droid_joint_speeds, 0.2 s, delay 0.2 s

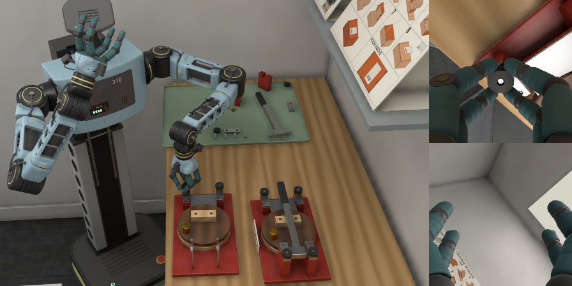R joints 65 28 -26 111 -1 29 120, 351 -68 679, -25 60 75, 29 -70 66, 99, tips 19 -58 131, 19 58 131, -19 58 131, -19 -58 131. L joints 85 39 -93 110 85 -86 -91, 429 109 81, 0 0 -100, 95 32 -1, 6, tips 19 11 131, 19 -11 131, -19 -10 130, -19 11 131. Torso joints 729. Base. Camera 1540 -517 1282, -65 43 -63, 56 83 0

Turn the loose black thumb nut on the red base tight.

[0.00, 0.00, 0.00, 0.00, 0.00, 0.00, 0.00, 0.11, 0.000, 0.000, 0.000, 0.000, 0.000, 0.000, 0.000, 0.000, 0.000, 0.000, 0.000, 0.000, 0.05, 0.02, -0.05, 0.02, 0.01, 0.06, -2.14, 0.87, -0.001, 0.028, -0.001, 0.000, -0.023, -0.001, 0.000, -0.026, 0.000, 0.000, 0.034, -0.004, 0.000, 0.000, 0.000, 0.00]
